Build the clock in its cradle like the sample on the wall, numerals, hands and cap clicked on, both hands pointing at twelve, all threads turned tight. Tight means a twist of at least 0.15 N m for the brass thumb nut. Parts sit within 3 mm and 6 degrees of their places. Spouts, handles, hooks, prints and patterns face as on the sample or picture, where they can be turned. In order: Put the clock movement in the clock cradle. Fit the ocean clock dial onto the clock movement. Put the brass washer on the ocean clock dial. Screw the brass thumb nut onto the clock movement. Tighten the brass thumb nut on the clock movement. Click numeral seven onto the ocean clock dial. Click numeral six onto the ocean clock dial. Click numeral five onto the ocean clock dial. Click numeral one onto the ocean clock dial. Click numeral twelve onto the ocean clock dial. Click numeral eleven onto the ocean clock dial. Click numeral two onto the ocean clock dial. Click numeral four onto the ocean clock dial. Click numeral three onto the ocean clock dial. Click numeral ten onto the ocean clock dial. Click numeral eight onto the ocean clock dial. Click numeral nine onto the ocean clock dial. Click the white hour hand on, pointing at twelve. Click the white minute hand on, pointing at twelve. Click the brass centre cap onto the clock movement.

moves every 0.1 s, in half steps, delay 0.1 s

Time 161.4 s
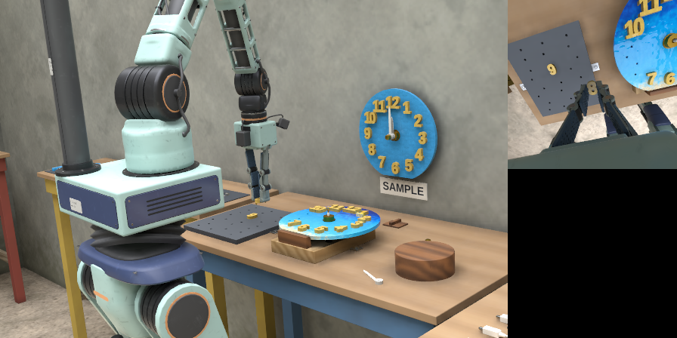C511 R499597663500600501565500424019e480452621

R572512425
R557520439
R533524466
R513524485
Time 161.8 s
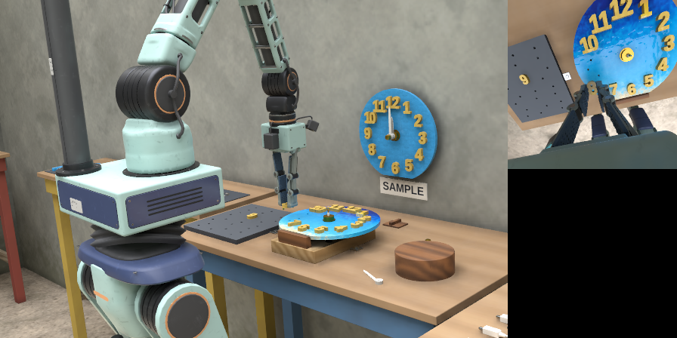C511 R514598646500600501565501424019e490452612

R503516497
R500508500
hold
hold
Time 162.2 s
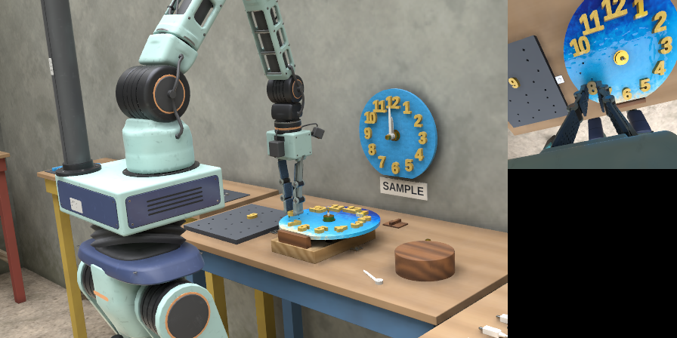C511 R516602644500600500565500424019e492454614

hold
R500508500
R502518501500498500500
R502518501
R502514499
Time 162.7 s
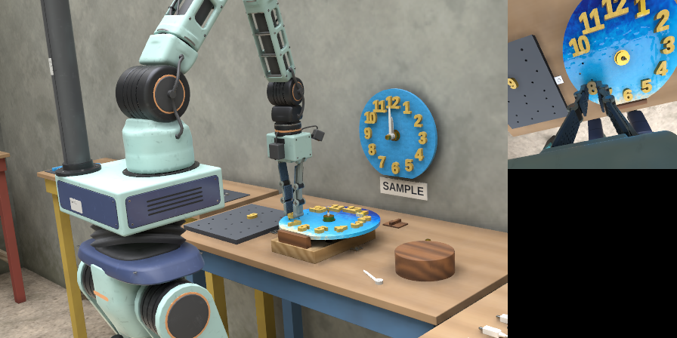C511 R516604644500600500565500424019e493455615

R504516495
R504522495
R506526493
R506528493
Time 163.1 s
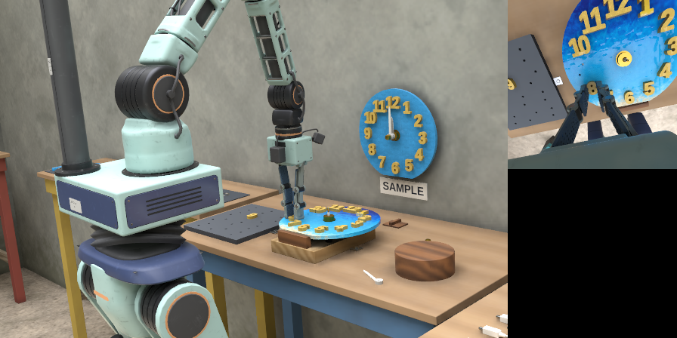C511 R516605644500600501566501425020e495456616

R506528493
R506526493
R506514495
R503504497
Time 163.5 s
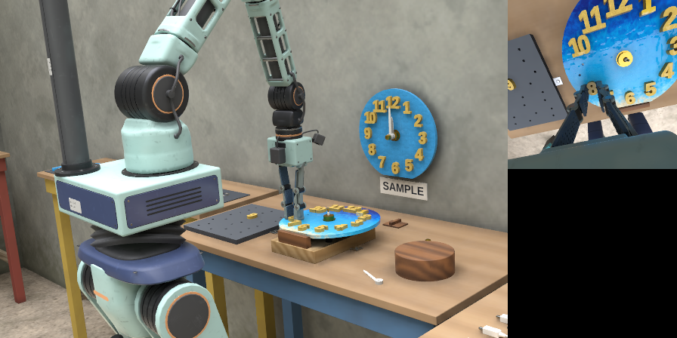C511 R516606644500600501565501424020e495457616

R501498498
R500494500
hold
hold
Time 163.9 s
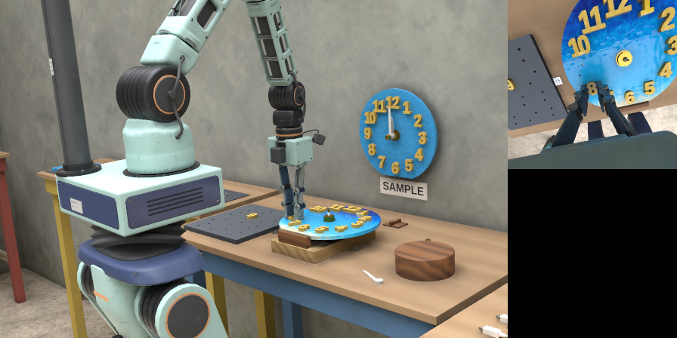C511 R516606644499600501565501424019e494456615

hold
R499496502501500498510
R499496502501500498509
R500498500498500499500
hold
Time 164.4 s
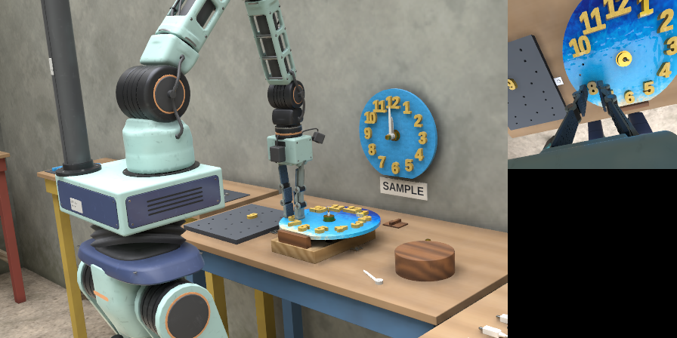C511 R516605645500600501565501424029e494456615

R500494500500500500503
R498476501
R489470516
R478476541
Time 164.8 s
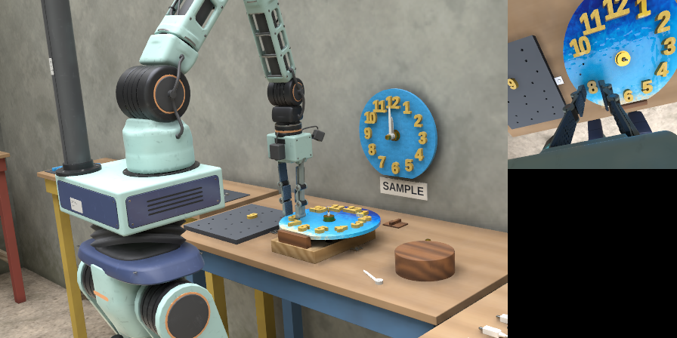C511 R516603645500600501565500424032e492454614

R462488572e475504528
R449496596
R442500606
R439500611
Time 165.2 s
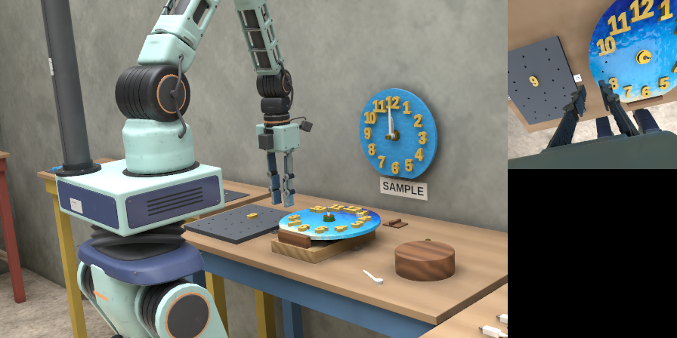C511 R509599659500600500565500424032e487454620

R439500611500498500500
R441502610
R450516594
R463542570
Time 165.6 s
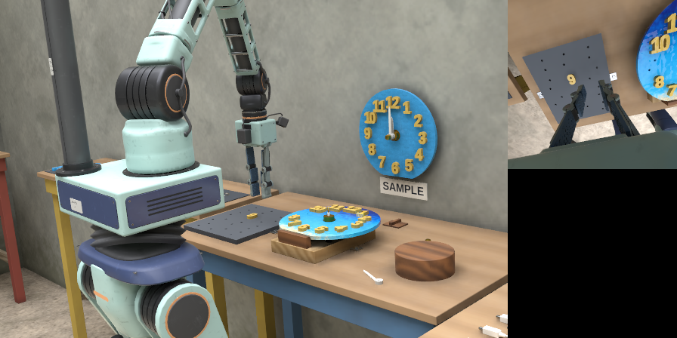C511 R496599683500600500566500425032e478461633

R480550540
R493542517
R499526502
R501512498
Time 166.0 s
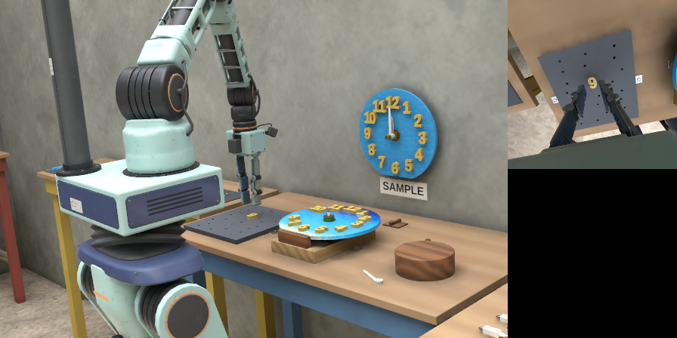C511 R490608694500600500566500425032e476470642

R501504498
R500500500500500500500
hold
hold
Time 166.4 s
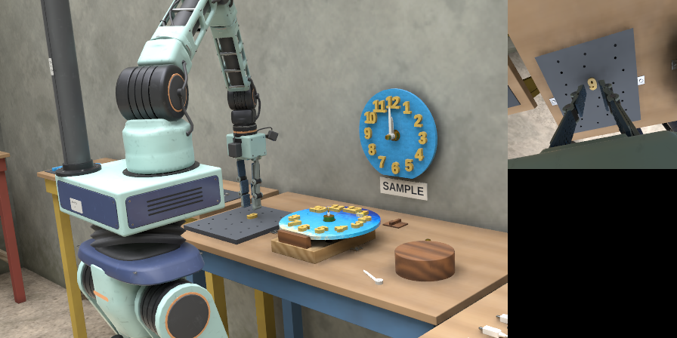C511 R490610694500600500566500425032e476471642

hold
R502516501
R500530500
R501530498
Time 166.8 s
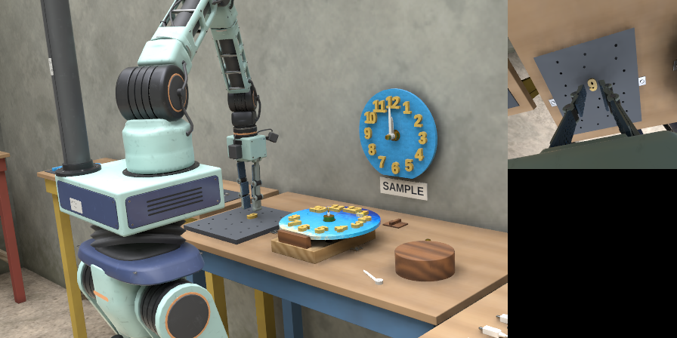C511 R491612694500600500566500425032e477472643

R501522498
R500512500
R500506500
hold
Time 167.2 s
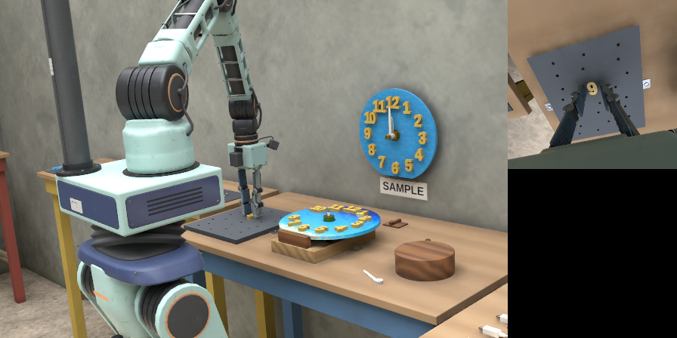C511 R491616694500600500566500425032e477475645

R500500500500500500468
hold
hold
hold
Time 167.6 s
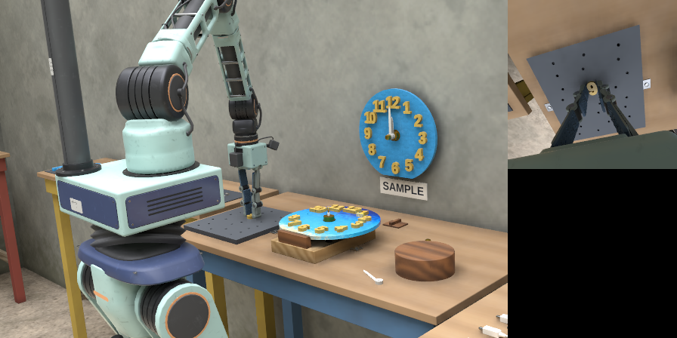C511 R491616694500600500566500425020e477475645

hold
hold
hold
hold
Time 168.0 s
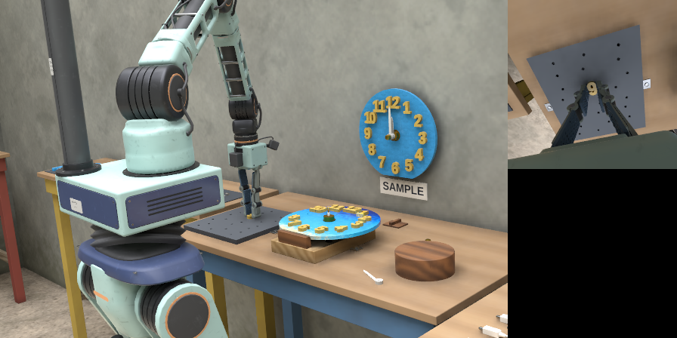C511 R491616694500600500566500425019e477475645

R500484500
R501462498
R507432492
R516412482
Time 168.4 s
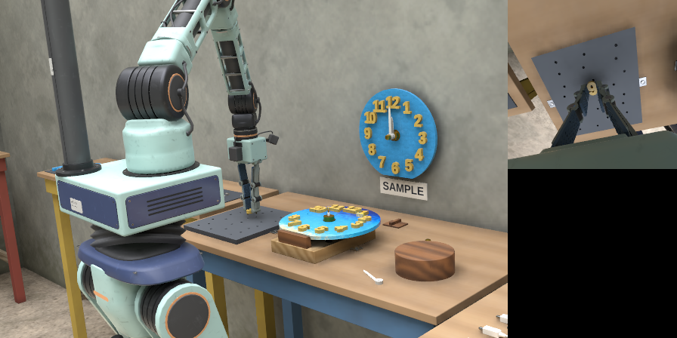C511 R491610693500600500566500425019e477472643

R538424455
R560452430
R575478413
R578494404
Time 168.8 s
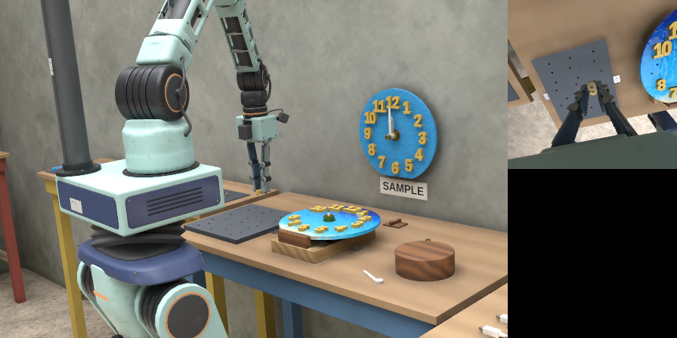C511 R500596682500600501566500425019e479460631

R578504404
R577506406
R567510419
R552516436
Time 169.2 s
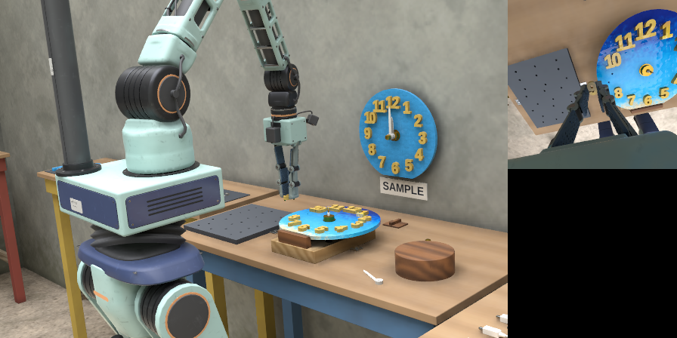C511 R517597661500600501566500425019e488455620

R532522461
R513524483
R503518497501500498500
R500508500
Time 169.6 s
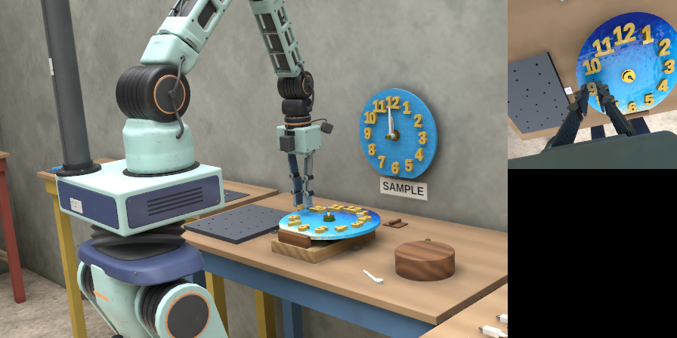C511 R523601653500600500566500425019e494457617

R500502500
hold
hold
R499504502
R499508502
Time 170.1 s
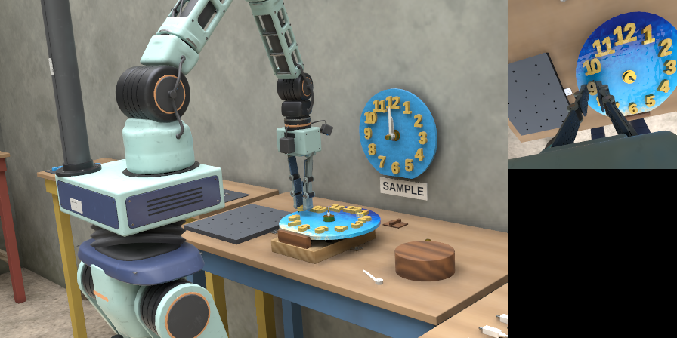C511 R523602654501600500566500425019e494458617

R499510502500502500500
R500510500
R503512497
R504514495
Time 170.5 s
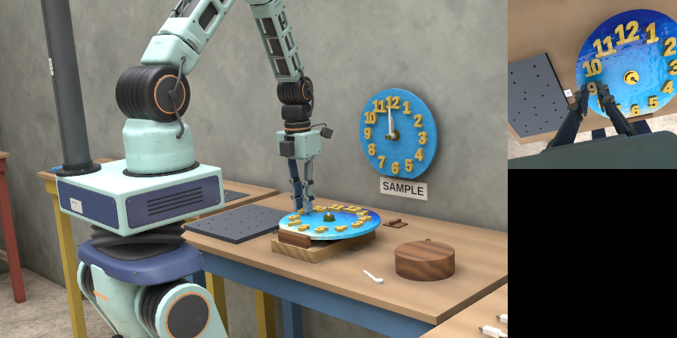C511 R523604654501600500565500424019e495459619

R506516493
R507522492
R507526492
R509530490
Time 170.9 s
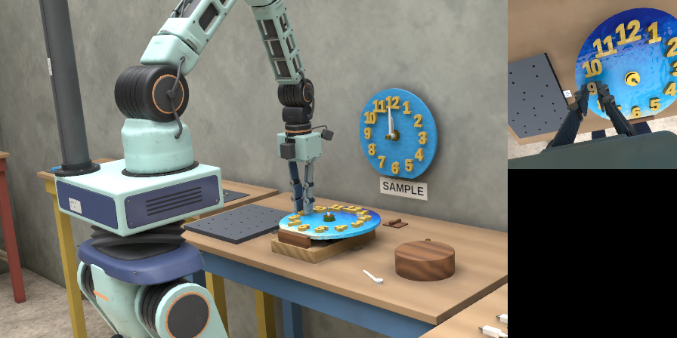C511 R523605654500600502566501425019e497460619

hold
R509526490
R507514492
R504504495
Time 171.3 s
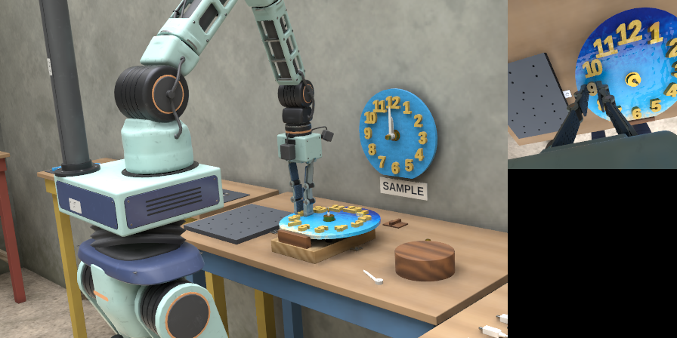C511 R523606654500600502566501425019e497460619

R503498497
R501494498
R500494500
hold
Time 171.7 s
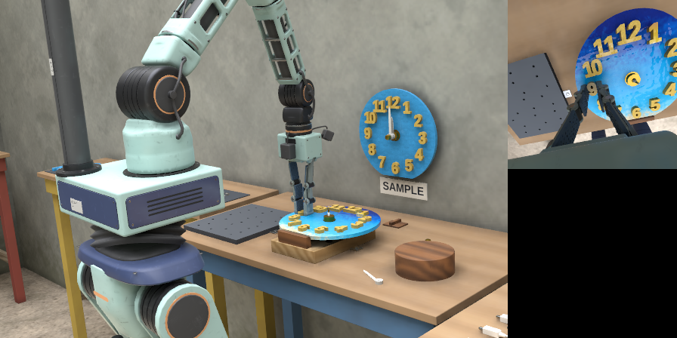C511 R523605654500600501566501424019e496460618

hold
R501498498498500499500
hold
R500500500
R500502500498500499510
